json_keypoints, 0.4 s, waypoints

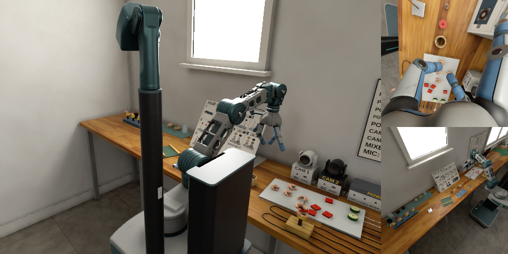R -22 -605 1099, 3 3 -100, -53 -85 -4, 20, tips 0 -19 157, 124 0 138, 0 20 158, -124 0 139. Base. Camera -478 498 1558, 63 -71 -33, -74 -67 2
{"arm": {"points": [-25.5, -608.4, 1219.2, -11.4, -588.0, 1100.1, -32.6, -621.7, 1098.5], "thumb": [0.0, -19.0, 157.0], "index": [123.9, 0.0, 137.9], "middle": [0.0, 19.9, 157.7], "ring": [-123.5, 0.0, 138.6]}, "base": [0.0, 0.0, 0.000]}

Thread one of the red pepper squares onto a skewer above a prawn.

{"arm": {"points": [-26.1, -608.1, 1219.0, -12.0, -587.7, 1100.0, -33.1, -621.0, 1098.3], "index": [123.3, 0.0, 138.6], "middle": [0.0, 19.7, 157.8], "ring": [-123.6, 0.0, 138.1]}, "base": [-67.4, -0.2, 0.005]}
